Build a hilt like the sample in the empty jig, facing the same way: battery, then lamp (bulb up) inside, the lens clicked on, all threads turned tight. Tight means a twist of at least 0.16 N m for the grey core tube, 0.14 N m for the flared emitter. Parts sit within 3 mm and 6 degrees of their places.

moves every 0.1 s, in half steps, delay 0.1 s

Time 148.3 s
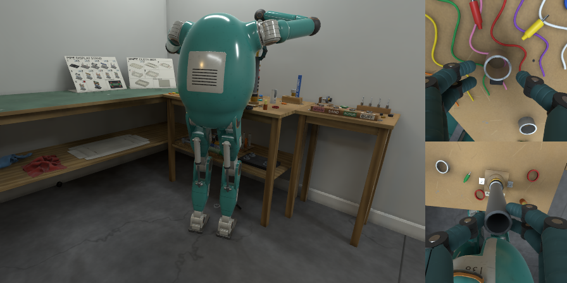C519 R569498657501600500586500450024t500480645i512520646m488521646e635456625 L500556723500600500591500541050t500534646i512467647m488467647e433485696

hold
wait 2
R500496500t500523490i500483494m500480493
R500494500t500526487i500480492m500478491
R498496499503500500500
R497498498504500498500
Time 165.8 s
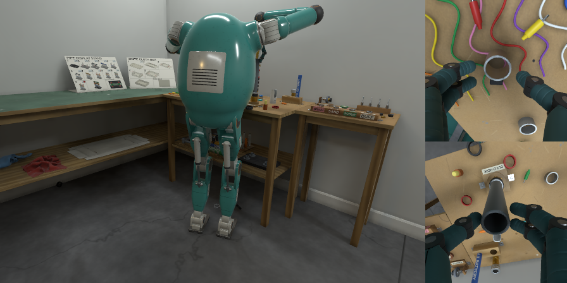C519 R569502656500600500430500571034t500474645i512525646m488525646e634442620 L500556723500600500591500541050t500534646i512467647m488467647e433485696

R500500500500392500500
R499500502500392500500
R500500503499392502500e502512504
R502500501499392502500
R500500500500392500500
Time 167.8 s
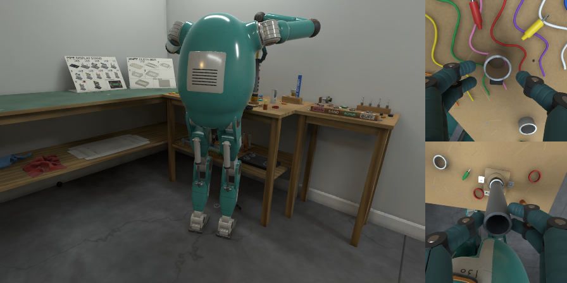C519 R569502656500600500589500454028t500477646i512522646m488523647e635458626 L500556723500600500591500541050t500534646i512467647m488467647e433485696

Rt500506498i500496499m500495499
Rt500512495i500492497m500490497
R500500500500506500500t500510497i500495498m500493498
R500500500500534500500
R500500500500566500500t500510497i500494498m500492498
R500500500500590500500t500511496i500493498m500491497
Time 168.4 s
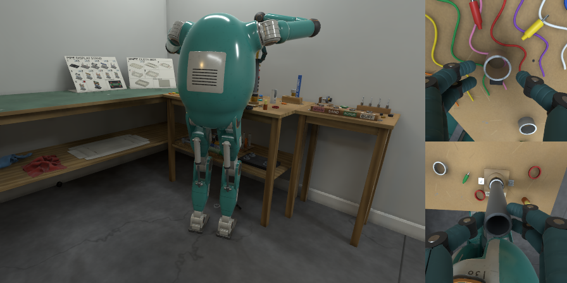C519 R569502656500600500580500440026t500479645i512521646m488522646e635457625 L500556723500600500591500541050t500534646i512467647m488467647e433485696

R500500500501604498500i500492498m500490497e500478493
R500500500501610498500t500511496
R500500500500610500500
R502500501500610500500
R502500501501612498500e499478492
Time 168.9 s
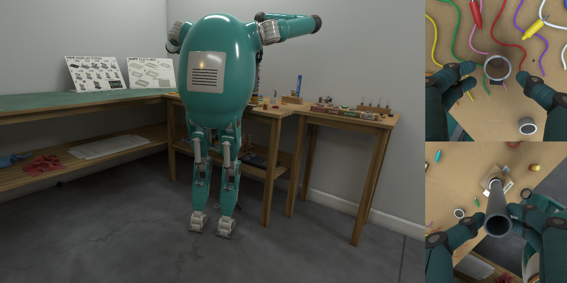C519 R569502656500600500497500400025t500479645i512520646m488522646e635453624 L500556723500600500591500541050t500534646i512467647m488467647e433485696

R500500500501612498500
R500500500500610500500
R501500498500612500500
R501500498500612500500e499480492
R500500500500612500500
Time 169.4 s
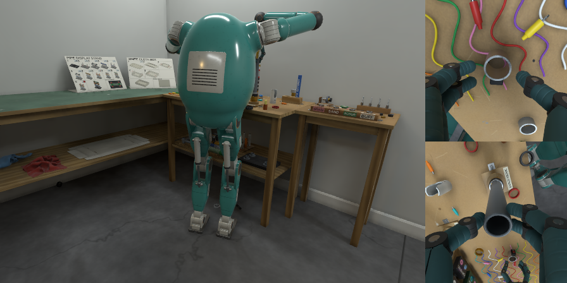C519 R569502656500600500413500451025t500479645i512520646m488522646e635449622 L500556723500600500591500541050t500534646i512467647m488467647e433485696

R500500500498610499500
R500500500500610497500
R501500498501610498500e496480492
R501500498501610498500
R500500500500612500500
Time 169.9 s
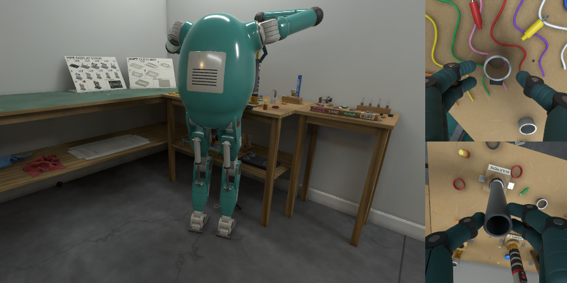C519 R569502656500600500412500547025t500479645i512520646m488522646e634444620 L500556723500600500591500541050t500534646i512467647m488467647e433485696

R498500499500612500500
R498500499501612498500e496480495
R498500499501610498500
R500500500500610500500
R500500500500610500500
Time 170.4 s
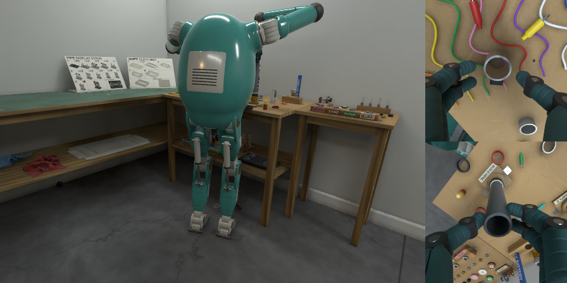C519 R569502656500600500495500600025t500479645i512520646m488522646e633440619 L500556723500600500591500541050t500534646i512467647m488467647e433485696

R500500500500612500500e495482494
R499500502500612500500
R499500502500610500500
R500500500498610499500e492480497
R500500500500608497500
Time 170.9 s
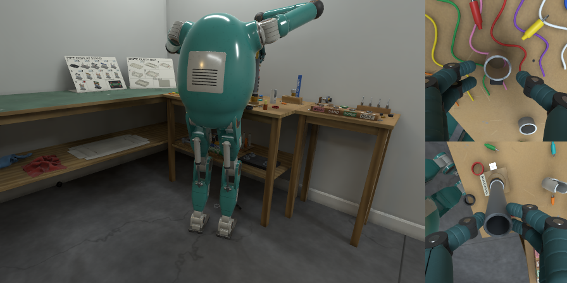C519 R569502656500600500582500557025t500479645i512520646m488522646e632436618 L500556723500600500591500541050t500534646i512467647m488467647e433485696

R499500502501596498500
R500500500500578500500t500508497i500494498m500493498
R500500500500548500500t500503499i500498499m500497499
R500500500500522500500t500499500i500501500m500501500
Rt500498500i500502500m500502500
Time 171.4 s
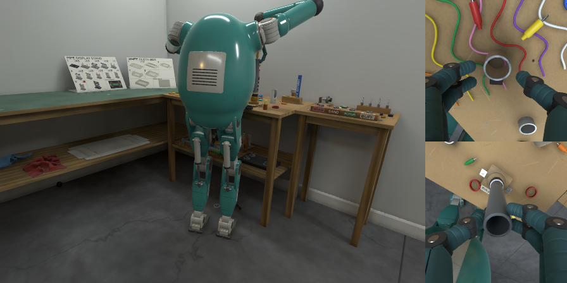C519 R568502656500600500600500493027t500478645i512521646m488522646e631432617 L500556723500600500591500541050t500534646i512467647m488467647e432485696

R500500500500496500500t500498500i500503500m500503500
R500500500500468500500
R500500500500436500500t500499500m500501500
R500500500500414500500m500499500e504508501
R501500498499400502500t500499500i500501500m500499500
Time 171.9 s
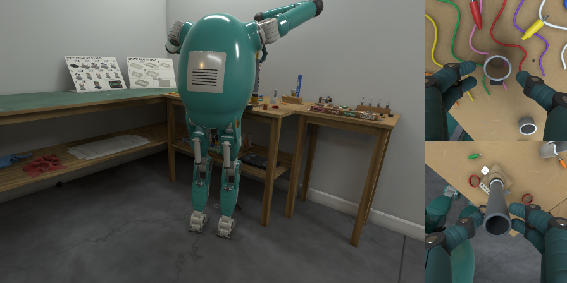C519 R568502656500600500597500523032t500476645i512524646m488525646e631433618 L500556723500600500591500541050t500534646i512467647m488467647e432485696

R501500498499396502500t500498500
R501502498499394502500
R500500500502394501500m500501500e506514502
R500498500502396501500i500501500
R500500500500408500500
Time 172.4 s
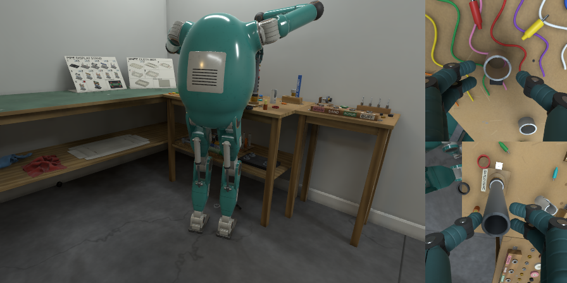C519 R569502656500600500538500593034t500474645i512524646m488525646e633437618 L500556723500600500591500541050t500534646i512467647m488467647e433485696

R500500500500426500500t500503500i500497500m500496500
R502500501500454500500t500504500i500496500
R500500500500478500500t500504500m500496500
R500500500t500504500i500496500m500496500
Rt500499500i500496500m500501500
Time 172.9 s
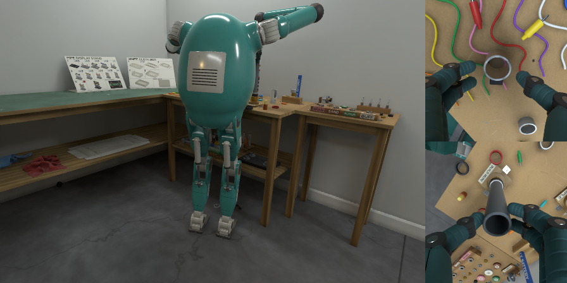C519 R569502656500600500491500600028t500477645i512522646m488522646e634440619 L500556723500600500591500541050t500534646i512467647m488467647e433485696

Ri500496500m500501500
Rt500507498i500497499m500496499
R500500500500504500500t500514496i500494498m500491498
R500500500500522500500t500510498i500497499m500494499e497490498
R500500500500542500500t500509497i500494498m500493498
R500500500500552500500t500510496i500493497m500491497
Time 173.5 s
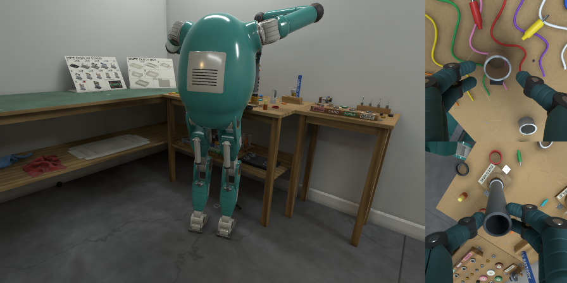C519 R569502656500600500498500600025t500478645i512520646m488521646e633439619 L500556723500600500591500541050t500534646i512467647m488467647e433485696

R500500500500552500500t500511496i500492497
R500500500500550500500t500512496i500491497m500490497
R500500500500546500500i500492498
R499500502500544500500
R499500502500542500500t500513496i500491498m500489497
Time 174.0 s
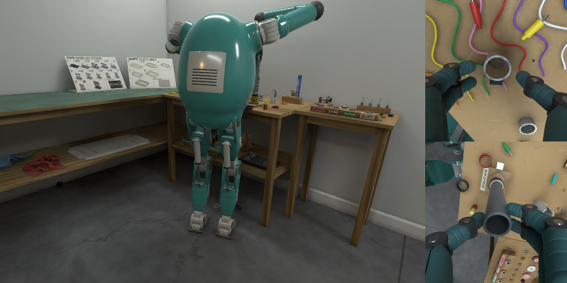C519 R569502656500600500542500591025t500479645i512520646m488521646e633438618 L500556723500600500591500541050t500534646i512467647m488467647e433485696

R500500500500488500500t500514495i500490497m500488496
R501500498500470500500
hold
Rm500489497
hold
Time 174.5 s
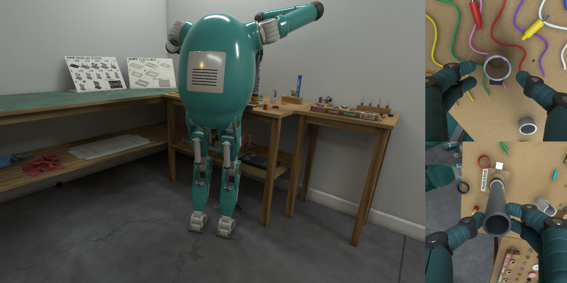C519 R569502656500600500544500590024t500479645i512519646m488520646e633438618 L500556723500600500591500541050t500534646i512467647m488467647e433485696

R500500500500506500500
R500500500500524500500
R500500500500538500500
R499500502500542500500
R499500502500536500500t500517494i500489496m500486495
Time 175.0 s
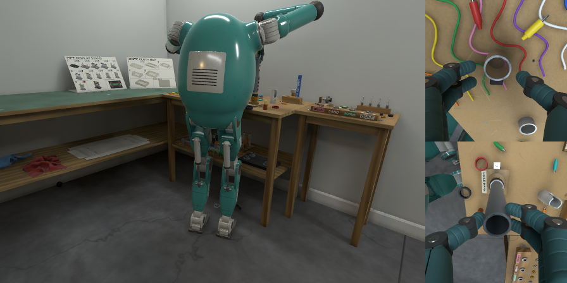C519 R569502656500600500560500580025t500478645i512519646m488521647e633437618 L500556723500600500591500541050t500534646i512467647m488467647e433485696

R500500500500522500500
Rm500485495
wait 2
Rt500510496i500494498m500491497
Rt500502500i500499500m500498500
Rt500499500i500501500m500501500
Rt500498500i500503500m500502500
Rt500497500i500504500m500503500
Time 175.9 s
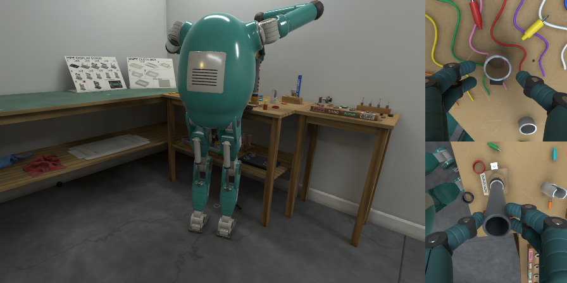C519 R568502656500600500570500571027t500477646i512519646m488523647e633437618 L500556723500600500591500541050t500534646i512467647m488467647e433485696

Rt500497500i500504500m500504500
Rt500497500i500503500m500503500
Ri500503500
hold
Ri500502501
R500492500
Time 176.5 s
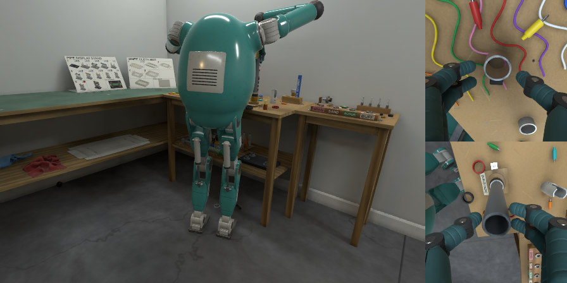C519 R569502656500600500570500571036t500473646i512525646m488527647e633437618 L500556723500600500591500541050t500534646i512467647m488467647e433485696

R500470500i500502500
R503452500i500501500e494474485
R507448498500498500500
R518460493500494500500t500493500i500506500m500506500
R537482485500484500500t500490500i500510500m500509500
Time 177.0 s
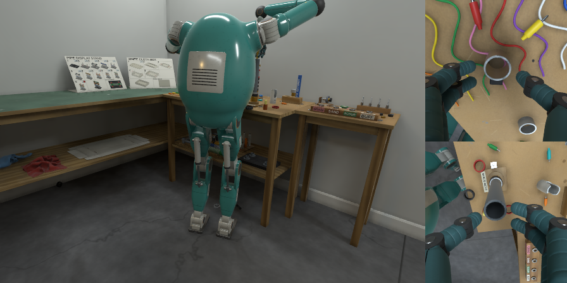C519 R570493655500600501570500572037t500473646i512526647m488527647e632433615 L500556723500600500591500541050t500534646i512467647m488467647e433485696

R552502482500474500500
R553514480500468500500
R550518481498464499500
R547520481498464499500
R547520481499464502500
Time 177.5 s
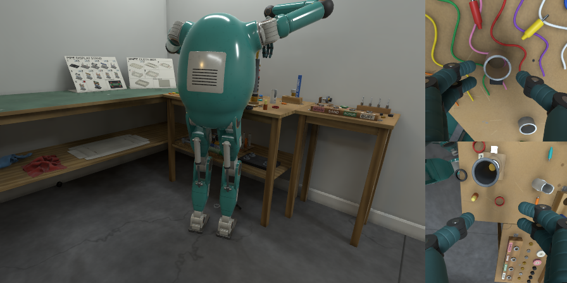C519 R583494651500600500548500588055t500463646i512536647m488535647e639437603 L500556723500600500591500541050t500534646i512467647m488467647e433485696

R549520482499462502500
R549520482500462500500
R547520481500462500500
R546520483500462500500
R547520481500462500500
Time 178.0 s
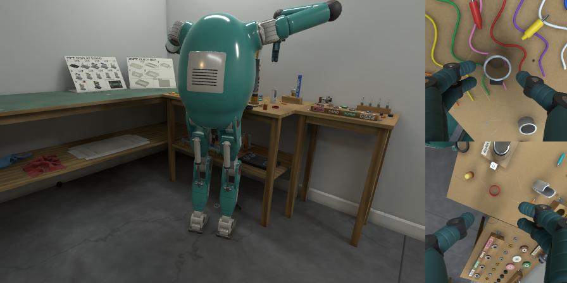C519 R595500646499600500516500599055t500463645i512536647m488535647e643441590 L500556723500600500591500541050t500534646i512467647m488467647e433485696

R547522481500462500500
R549522482500462500500
R548524484500464500500
R546528483500466500500
R543532483501470498500
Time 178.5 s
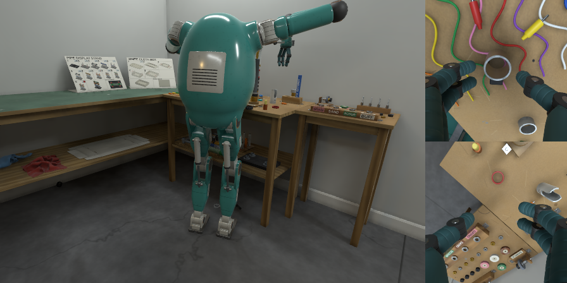C519 R608506641499600500482500598055t500463645i512536647m488535647e644444577 L500556723500600500591500541050t500534646i512467647m488467647e433485696

R533536487501480498500
R519532492500490500500
R508518496
hold
hold
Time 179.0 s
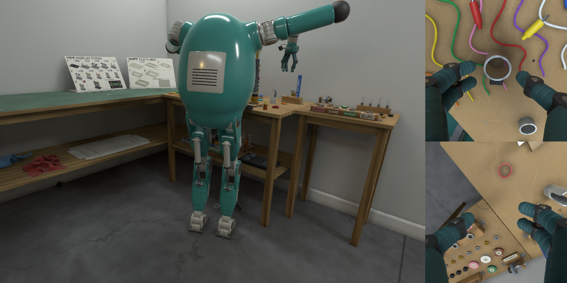C519 R614513639500600500470500595055t500463645i512536647m488535647e644446570 L500556723500600500591500541050t500534646i512467647m488467647e433485696

hold
Lt500504501i500496501m500495501
Lt500516503i500484503m500484503
Lt500526503i500472502m500472502
Lt500535499i500470500m500471500
Li500474497m500475497
Lt500515496m500484497
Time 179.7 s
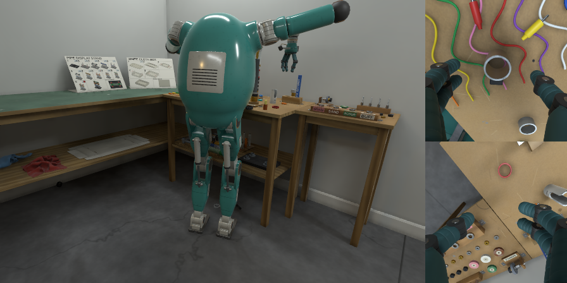C519 R614513639500600500470500595055t500463645i512536647m488535647e644446570 L500556723500600500591500541101t500560649i512442650m488442650e433485696

Lt500505498
Lm500497499
L500498500t500498500i500502500m500502500
L500480500500502500500t500489500i500510500m500511500
L501454498502504501500t500488500i500511500m500511500
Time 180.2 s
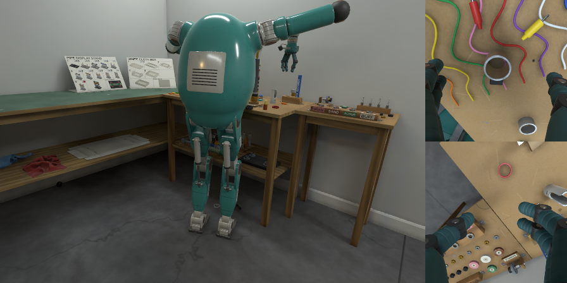C519 R614513639500600500470500595055t500463645i512536647m488535647e644446570 L500556723500600500591500541126t500574646i512427647m488427647e433485696

L504430495505514504500t500490499i500510499m500510499
L509416489508526506500t500493499i500510499m500510499
L513422480510532507500t500494500i500511500m500511500
L515438474510534507500t500495500i500512500m500512500
L520462467511536509500t500494500i500512500m500512500
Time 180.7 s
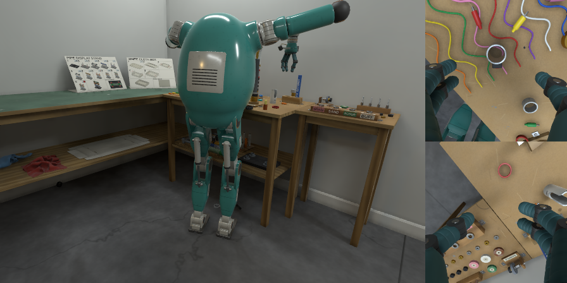C519 R614513639500600500470500595055t500463645i512536647m488535647e644446570 L502538720497600506597502525097t500559645i512445647m488445647e433476697

L525480464512536507500t500493500i500512500m500512500
L528500461512536504500t500492500i500511500m500511500
L526514459512536504500t500491500i500505500m500505500
L525524461513536503500t500491500i500504500m500504500
L522528464513536503500t500491500
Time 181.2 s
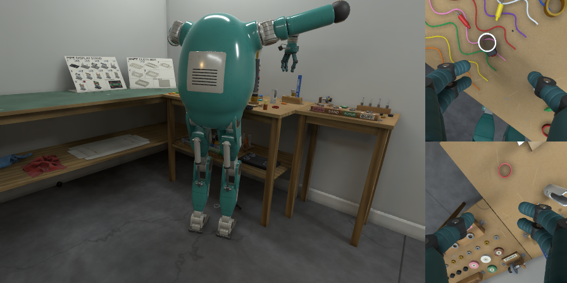C519 R614513639500600500470500595055t500463645i512536647m488535647e644446571 L508534711495598518599506492070t500548646i512461647m488461647e437473698

L522530464514536501500t500502500
L521532466513536500500t500498500i500505500m500505500
L518532466513536500500t500500499i500501500m500501500
L520532465514536498500t500494500i500502500m500502500
L521530463512534497500t500498500i500499500m500499500
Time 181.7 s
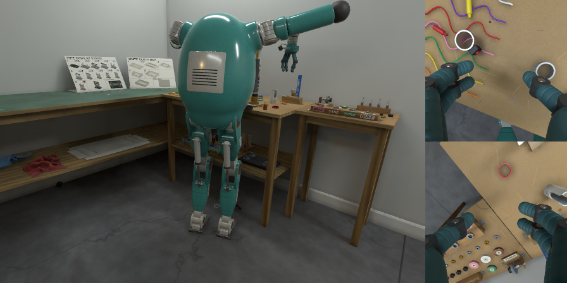C519 R614513639500600500470500595055t500463645i512536647m488535647e644446570 L514542702503595531591510461061t500543646i512464647m488464647e440478699

L521528463512534497500t500497500
L522526461514536495500t500498500
L520524460512536494500i500499500m500499500
L520524460510536493500
L522524459512536491500
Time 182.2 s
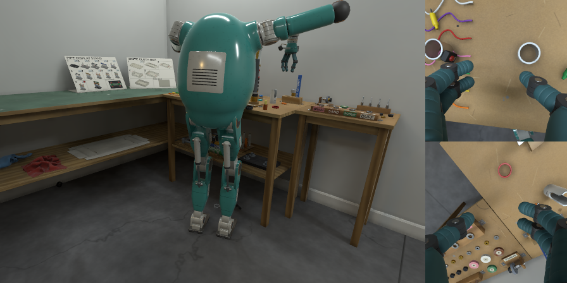C519 R614513639500600500470500595055t500463645i512536647m488535647e644446570 L520549692518590539574514435058t500538645i512464647m488464647e443483698

L522520459512536491500
L519518459512534491500
L516512467508528493500
L512508474505522494500
L507504485502512497500
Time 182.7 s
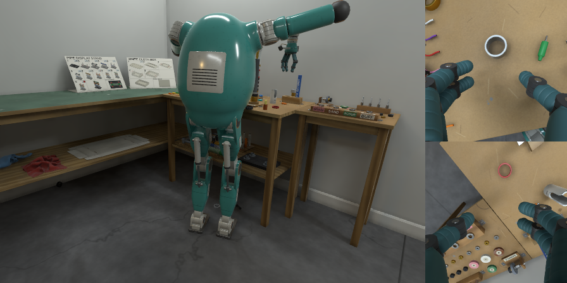C519 R614513639500600500470500595055t500463645i512536647m488535647e644446570 L525554681537584539552516416058t500538645i512463647m488463647e443489697

hold
hold
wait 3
L500500503
hold
hold
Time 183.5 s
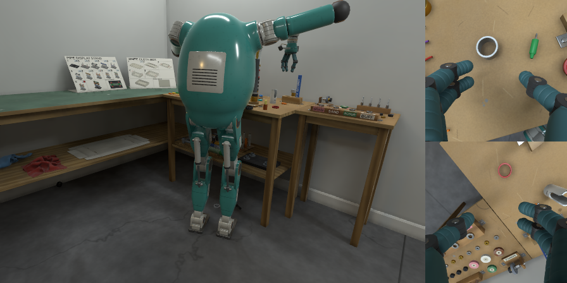C519 R614513639500600500470500595055t500463645i512536647m488535647e644446570 L526555680540583538548516414058t500538645i512463647m488463647e442490697

hold
L489510491501502498500
L482520481501506498500
L490516464502514497500e492514497
L505506454504520495500
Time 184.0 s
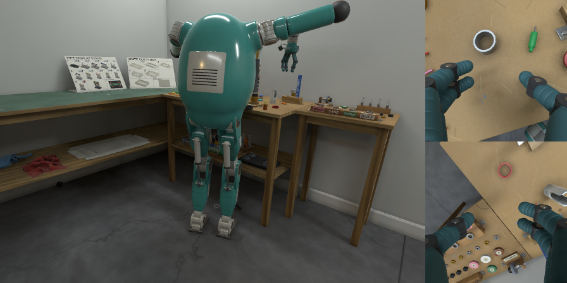C519 R614513639500600500470500595055t500463645i512536647m488535647e644446570 L524557677542583537545517412058t500538645i512463647m488463647e441492696

L519500452505528491500
L527496452505532491500e477556477
L524496458503532492500e445614443
L521498466502528491500e438628423
L520500470503526490500e456592433
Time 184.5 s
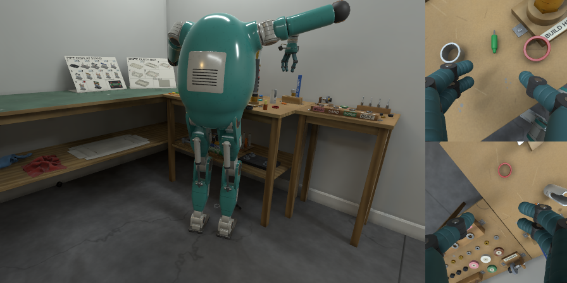C519 R614513639500600500470500595055t500463645i512536647m488535647e644446570 L530557665556578527522517404058t500538645i512463647m488463647e436505691

L527500468506530489500e481542465
L532502462503534490500e496510492
L533504460501536488500
L532506462500534487500
L532508462499534489500
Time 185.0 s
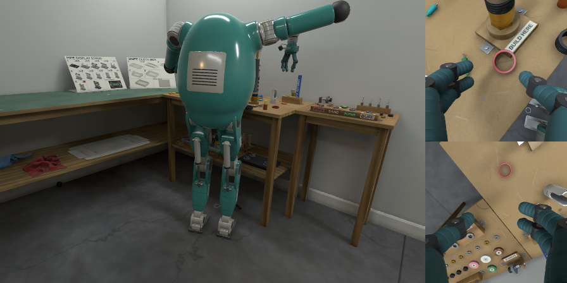C519 R614513639500600500470500595055t500463645i512536647m488535647e644446570 L538557655569571510496519402058t500538645i512463647m488463647e431517682

L532506462499534489500
L532506462499536489500e517496508
L532508462497536490500e518504503
L530506460496536492500e525504504
L532504459495534491500e531494512
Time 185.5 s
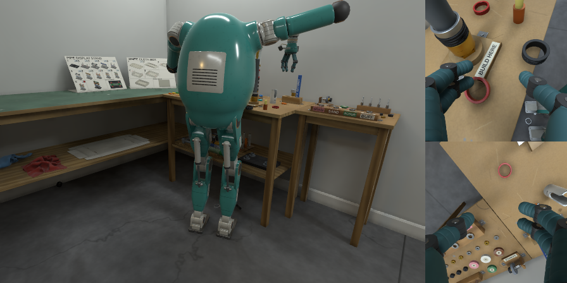C519 R614513639500600500470500595055t500463645i512536647m488535647e644446571 L547559644576564486467519408058t500538645i512463647m488463647e435516684

L530506458493534490500
L530506455495534491500
L531506450495532491500
L529504449495526494500
L525502454497516498500
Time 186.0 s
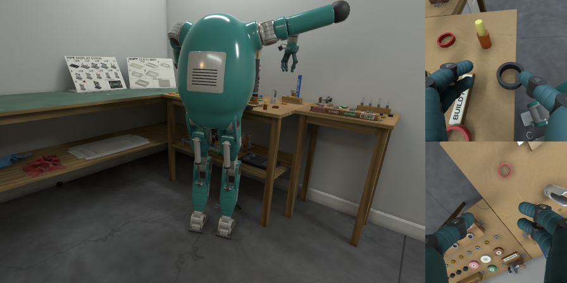C519 R614513639500600500470500595055t500463645i512536647m488535647e644446570 L555560631573555460442518420058t500538645i512463647m488463647e448511689

L517500465498506499500
L508500483
L501500496500500500500
hold
hold
hold
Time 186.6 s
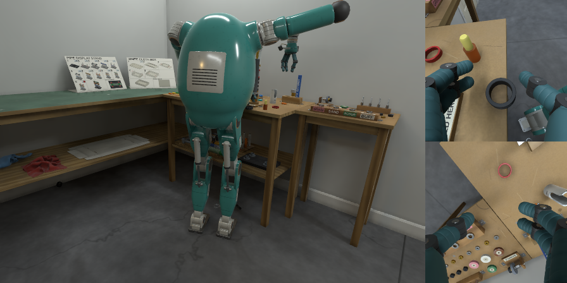C519 R614513639500600500470500595055t500463645i512536647m488535647e644446570 L558560625571554456439518423058t500538645i512463647m488463647e455512689

L497512500
L494524501
L496530499
L497528500
L499524502
